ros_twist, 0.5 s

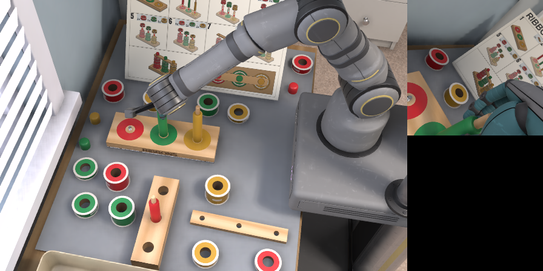R 493 24 895, 1 0 -100, 26 -96 0, 15, tips 11 24 104, 20 52 105, 6 52 105. Base. Camera 296 720 1848, 8 -56 -83, -99 -16 2

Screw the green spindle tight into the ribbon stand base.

twist: {linear: {x: 0.001, y: 0.001, z: -0.001}, angular: {x: 0.01, y: 0.00, z: -1.86}}
gripper: {position: 0.000}
thumb: {thumb_x: 0.000, thumb_y: 0.000, thumb_z: 0.000}
index: {index_x: 0.000, index_y: 0.000, index_z: 0.000}
middle: {middle_x: 0.000, middle_y: 0.000, middle_z: 0.000}
cmd_vel: {linear: {x: 0.000, y: 0.000}, angular: {z: 0.000}}
